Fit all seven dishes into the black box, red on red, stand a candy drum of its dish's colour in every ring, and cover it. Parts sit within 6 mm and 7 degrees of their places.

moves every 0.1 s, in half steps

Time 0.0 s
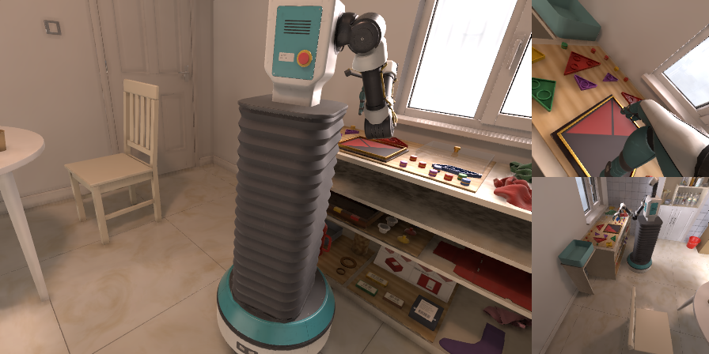C524 R622550590500600500543500590096t515488623i521606624m504606625r487607622l472604602e610549504

R497496500
Rm500498500
Ri498500500m500481499r500489501l500498501
R497498500i496500500m500456485r500458494l502476507
Ri495500500m502446462r502437467l506446496
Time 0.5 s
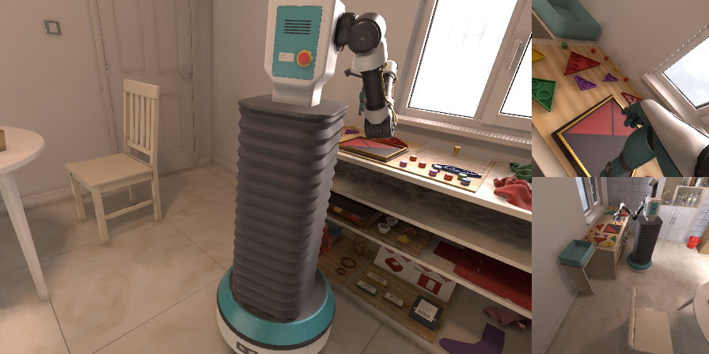C524 R622550590500600500543500590085t515488623i518605624m504571616r487575620l473588608e610549504

Rm502460457r503451448l507440468
Ri498500500m502484470l505463455
Rl501490466
Rm500499494l500500486
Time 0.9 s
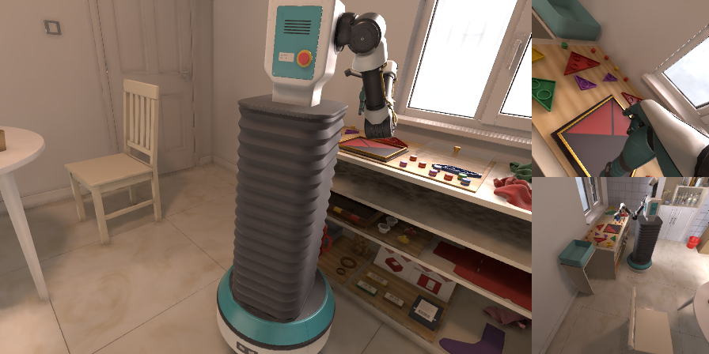C524 R622550590500600500543500590072t515488623i515605624m506544578r490540571l478538564e610549504

Rm500500496r500500498l500502495
Rm500500497r500501496l500501497 B503502504
B510507516
B521514531
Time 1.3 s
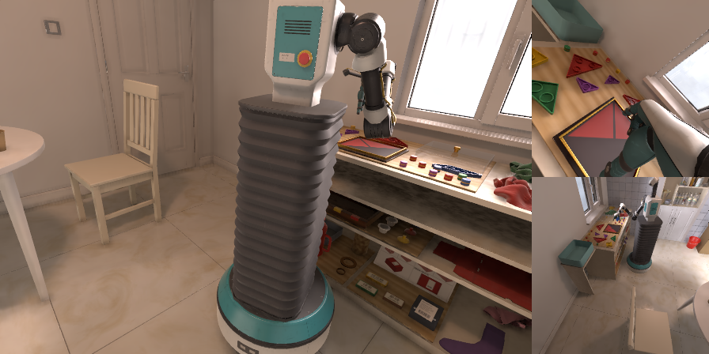C524 R619550594499600501541500591072t515488623i515605624m506544575r490541567l478539560e609549508

Rr500500499 B530521545
B537527556
B541530563
B543531565
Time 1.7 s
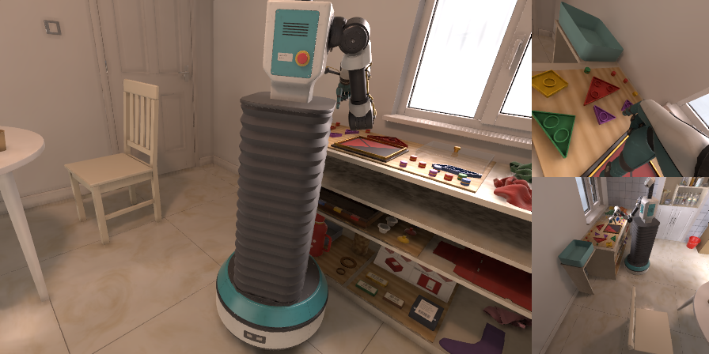C524 R598550628499600500525500597072t515488623i515606624m506544575r490540566l478539560e603549538

B542530563
B538528557
B531523548
B522516534
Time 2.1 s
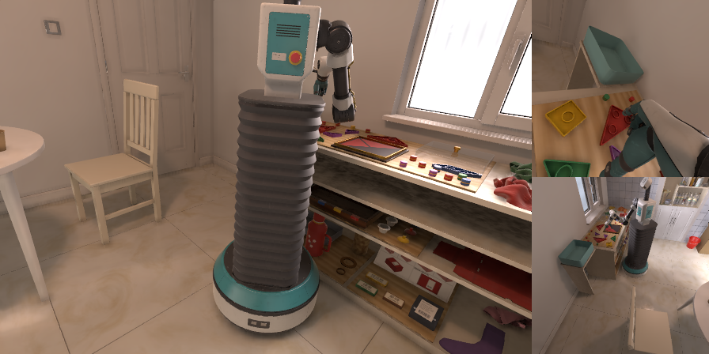C524 R573551655500600499510501600072t515488623i515606624m506544575r490540566l478539560e593549568

B512508520
hold
hold
hold
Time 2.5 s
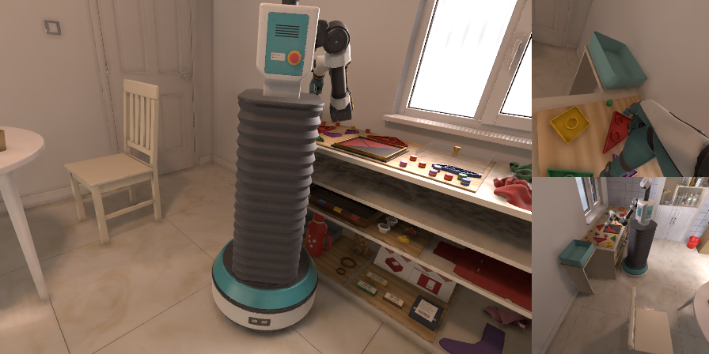C524 R571550657500600500507500600072t515488623i515606624m506544575r490540566l478539560e591549573

hold
hold
hold
hold
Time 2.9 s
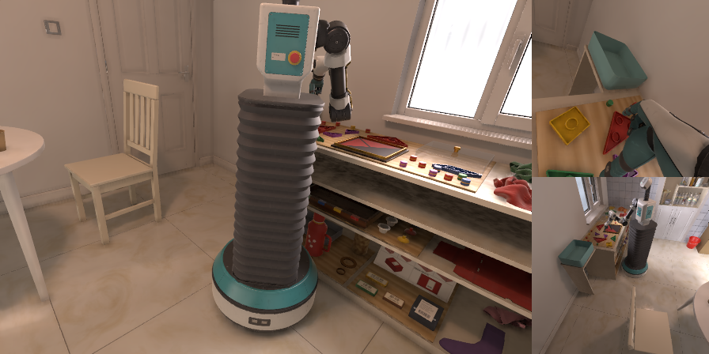C524 R570550658500600500507500600072t515488623i515606624m506544575r490540566l478539560e590549574

hold
hold
hold
hold
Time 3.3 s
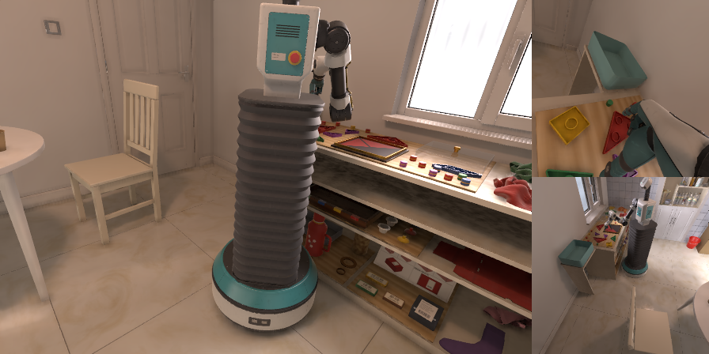C524 R570550657500600500507500600072t515488623i515606624m506544575r490540566l478539560e590549574

hold
R493498501501500502500
R488498502502500506500
R483498504502502512500
R477498506504502517500
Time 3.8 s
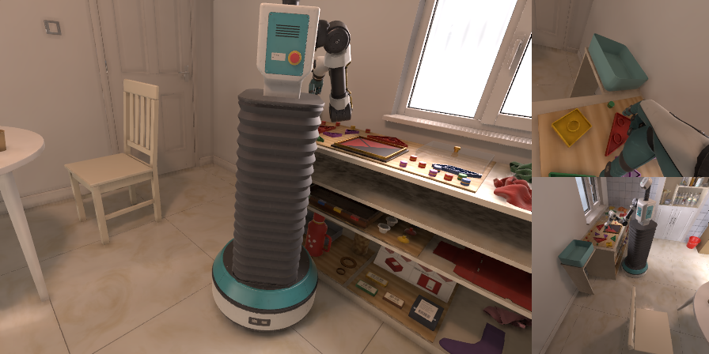C524 R569551658496600501508500600072t515488623i515606624m506544575r490540566l478539560e590549573

R469498509506504523500
R462498510505504529500
R455496511505506535500
R450492512504506540500
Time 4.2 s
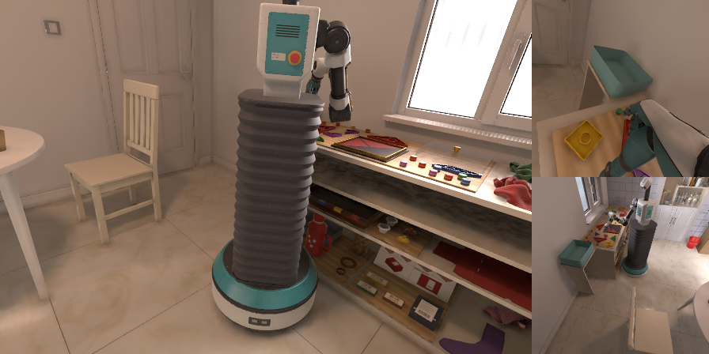C524 R561550660478597504511498599072t515488623i515606624m506544575r490540566l478539560e589550572

R446490513503508549500
R444484514503510554500
R444480514500514561500
R444470514498516568500
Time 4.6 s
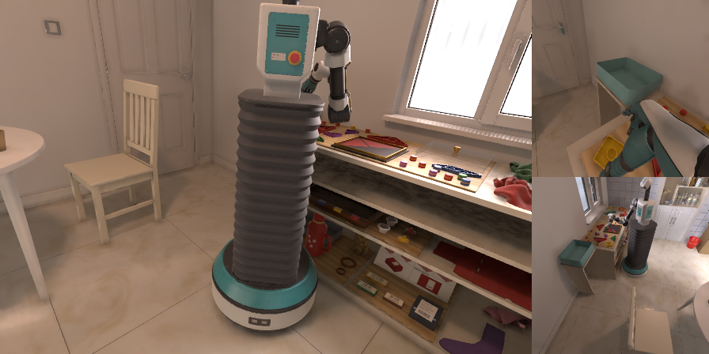C524 R550548663446584508517502598072t515488623i515606624m506544575r490540566l478539560e588551571

R449462516496520578500
R458454521492524583500
R471446528489528591500
R487438538488532597500
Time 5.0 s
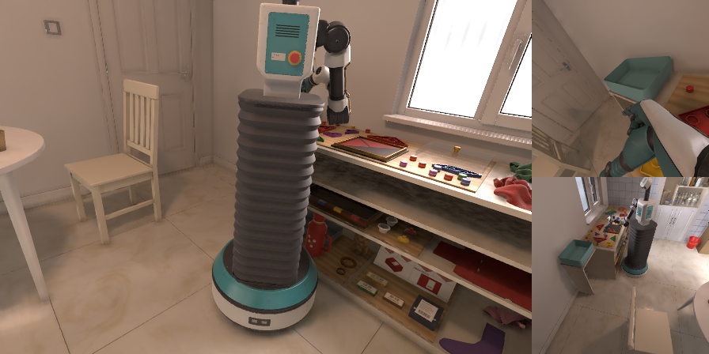C524 R540538668412545516527519594072t515488623i515606624m506544575r490540566l478539560e587552568

R508434548487536598500
R531436555487538598500
R550442560485540599500
R567450561485542599500
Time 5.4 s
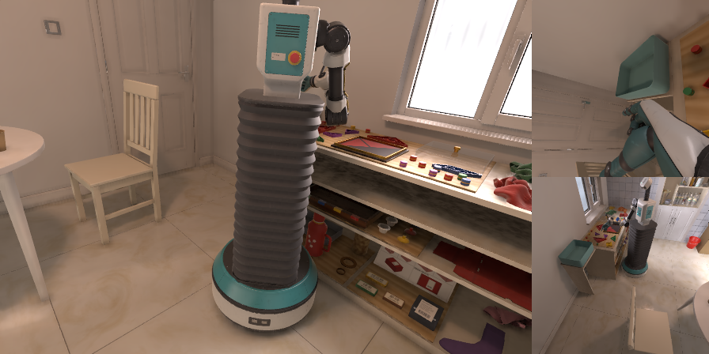C524 R544525678407492535528543586072t515488623i515606624m506544575r490540566l478539560e585553568

R583460562485544599500
R598472558486544601500
R611488552487546602500
R622508543487546602500
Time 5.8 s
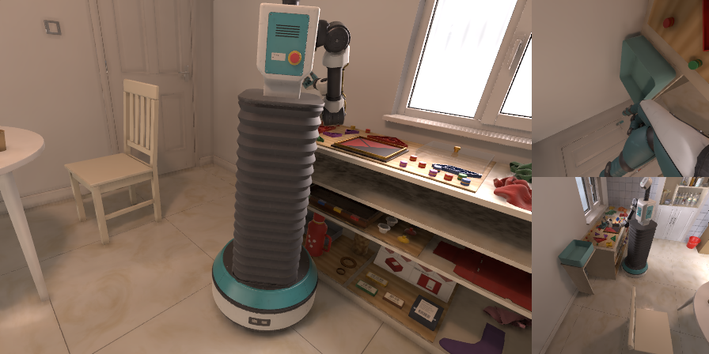C524 R566517692450441563511568573072t515488623i515606624m506544575r490540566l478539560e581554569

R631528536488548607500
R633548524491548607500
R630564511493550606500e479502509
R625576499497552605500
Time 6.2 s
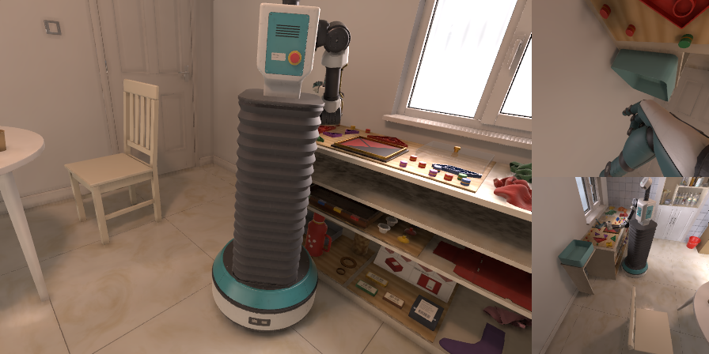C524 R594525698519434573482570569072t515488623i515606624m506544575r490540566l478539560e578554570

R615572487503554606500
R602560480512554604500
R585542475519554603500
R568522476527552604500
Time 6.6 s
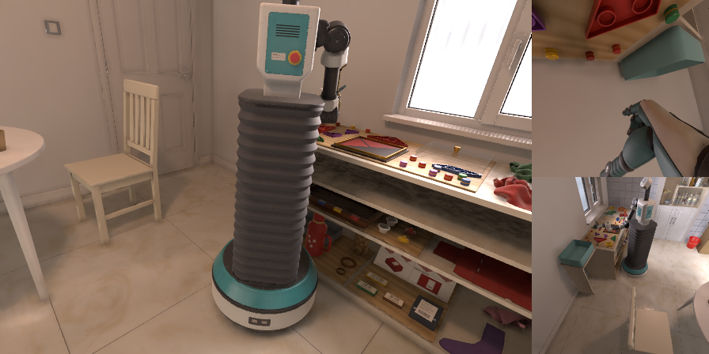C524 R618540694578466552466547582072t515488623i515606624m506544575r490540566l478539560e575553573

R545508479531548606500
R527504483534546606500
R510510487533542605500
R497518493529536597500
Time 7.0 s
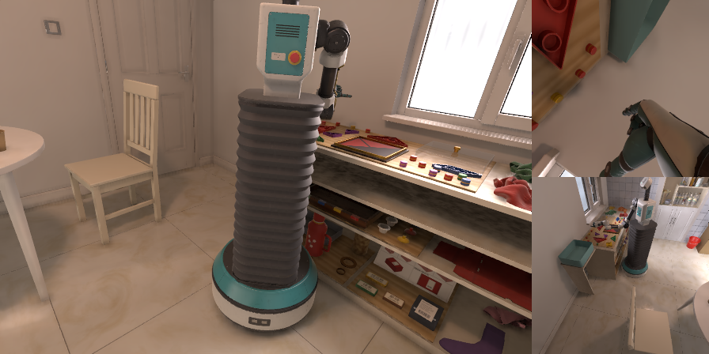C524 R626544690596515525473510596072t515488623i515606624m506544575r490540566l478539560e571550581

R486528496523532589500
R478534498517528581500
R469538497513524577500
R465534498509522572500
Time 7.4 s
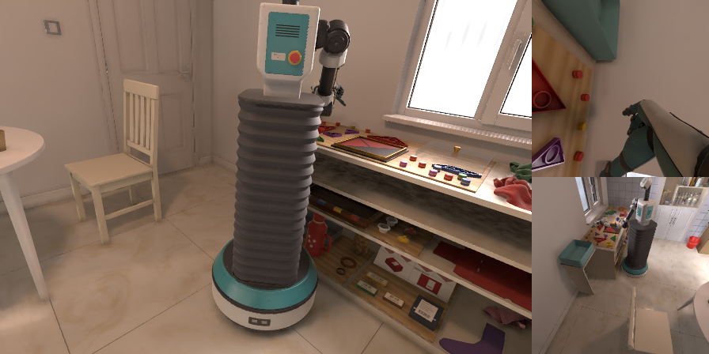C524 R621554688571569512498484599072t515488623i515606624m506544575r490540566l478539560e571547586

R462530497504520566500
R460524499504518559500
R459522497501516553500
R459516497500514548500
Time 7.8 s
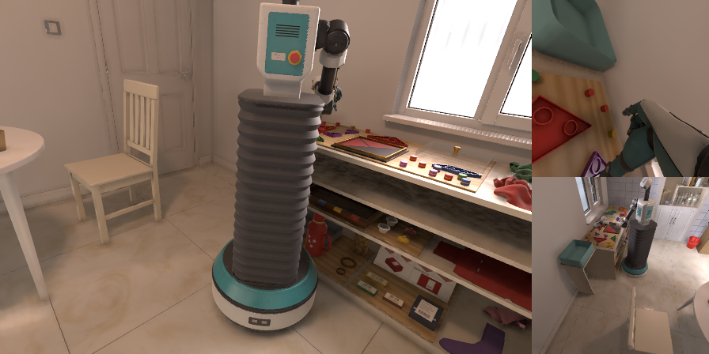C524 R613562688539592508517485597072t515488623i515606624m506544575r490540566l478539560e572545588

R462510497497514544500
R465506498497512538500
R468504498497510531500
R471502495499506527500
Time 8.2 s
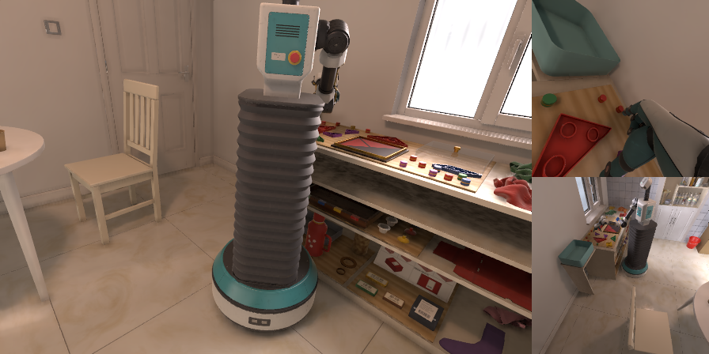C524 R605564688514599504528492596072t515488623i515606624m506544575r490540566l478539560e573544590

R475500497498506522500
R482498497498504517500
R486496498498502510500
R492496496499502506500
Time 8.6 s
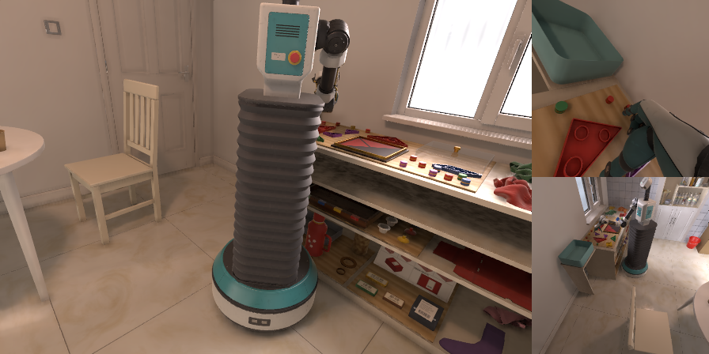C524 R601565687502600502532498595072t515488623i515606624m506544575r490540566l478539560e573543591

R496496498
R499498498500500500500
R497496500
hold
